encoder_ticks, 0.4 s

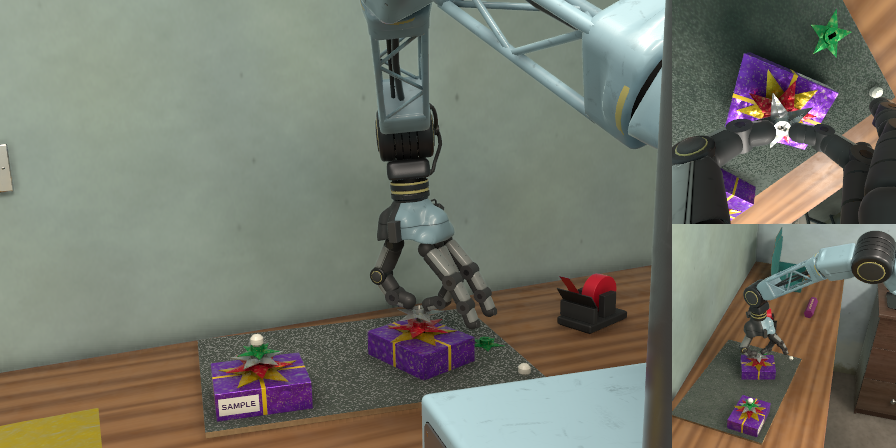R joints -20 58 -30 79 28 54 121, 838 15 95, -6 -5 -100, -73 -68 8, 12, tips 0 -21 158, 30 103 172, 0 15 161, -30 102 172. Torso joints 523. Camera -253 371 509, 95 -20 -23, -21 -98 -5
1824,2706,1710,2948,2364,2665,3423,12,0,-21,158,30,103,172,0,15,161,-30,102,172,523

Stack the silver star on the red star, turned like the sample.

1826,2717,1714,2947,2368,2655,3422,0,0,-19,157,30,104,172,0,13,160,-30,102,172,523
